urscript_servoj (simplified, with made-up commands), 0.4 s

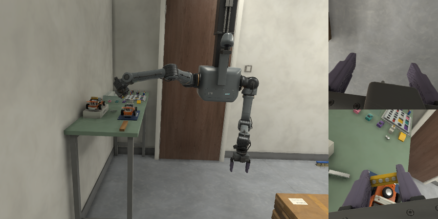R joints 106 20 102 80 26 73 85, 158 -746 1002, -87 -6 -48, -36 75 56, 45. L joints 6 -2 -18 88 -3 -94 21, 450 107 583, 0 0 -100, 0 -100 0, 94. Torso joints 285. Base. Camera 1813 -384 1325, -97 -3 -25, -4 100 5
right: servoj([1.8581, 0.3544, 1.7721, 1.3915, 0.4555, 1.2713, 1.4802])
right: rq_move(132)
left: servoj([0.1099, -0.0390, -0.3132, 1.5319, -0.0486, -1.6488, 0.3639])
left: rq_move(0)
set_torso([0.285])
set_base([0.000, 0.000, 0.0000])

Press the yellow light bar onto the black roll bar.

right: servoj([1.6749, 0.2277, 1.8288, 1.3202, 0.2265, 1.5111, 1.7712])
right: rq_move(159)
left: servoj([0.1091, -0.0395, -0.3123, 1.5327, -0.0488, -1.6488, 0.3633])
